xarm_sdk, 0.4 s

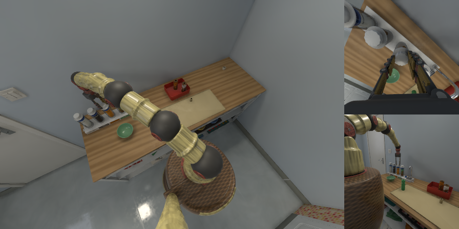R 765 378 221, 1 0 -100, 65 -76 1, 40. Base. Camera 40 166 1054, 41 -23 -88, -48 -88 1
arm.set_servo_cartesian([765.0, 378.1, 220.6, 179.5, -0.3, 40.8])
arm.set_gripper_position(255)
base.move(0.0, 0.0, 0.0)

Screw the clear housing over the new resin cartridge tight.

arm.set_servo_cartesian([763.2, 378.7, 220.3, 179.5, -0.2, 39.8])
arm.set_gripper_position(399)
base.move(-0.1, 0.0, 0.0)
